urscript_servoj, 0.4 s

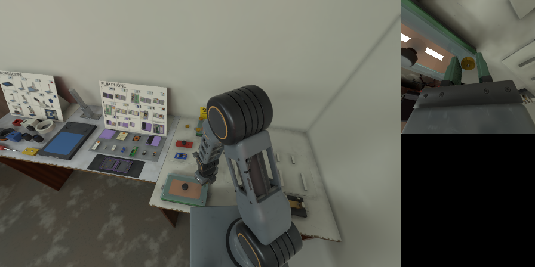R joints -26 32 138 1 11 166, 321 128 860, -1 0 -100, 62 -78 -1, 32. Torso joints 560. Base. Camera 17 164 1583, 64 -2 -77, -4 -100 0
servoj([-0.4518, 0.5512, 2.4029, 0.0187, 0.1976, 2.9024])
rq_move(167)
set_torso([0.560])
set_base([0.000, 0.000, 0.0000])

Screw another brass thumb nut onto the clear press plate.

servoj([-0.4037, 0.4619, 2.4258, 0.1184, 0.2428, 2.6982])
set_base([0.000, 0.000, -0.0002])
